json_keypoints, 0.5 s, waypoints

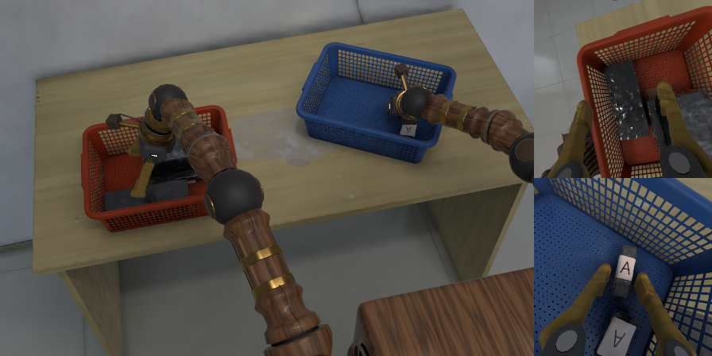R 751 -156 27, 64 -15 -75, -23 -97 0, 39. L 613 488 133, 0 47 -88, 100 -1 -1, 100. Camera -302 338 1239, 60 -8 -80, -19 -98 -4
{"right": {"points": [673.8, -138.2, 118.0, 757.1, -127.3, 27.4, 743.9, -184.5, 27.4]}, "left": {"points": [612.7, 431.9, 239.3, 672.5, 487.2, 132.7, 552.5, 488.7, 133.7]}}

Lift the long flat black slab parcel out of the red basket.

{"right": {"points": [672.3, -138.1, 234.2, 755.8, -127.2, 143.9, 742.6, -184.4, 143.8]}, "left": {"points": [609.3, 441.7, 185.8, 660.2, 496.8, 79.6, 560.3, 498.8, 79.8]}}
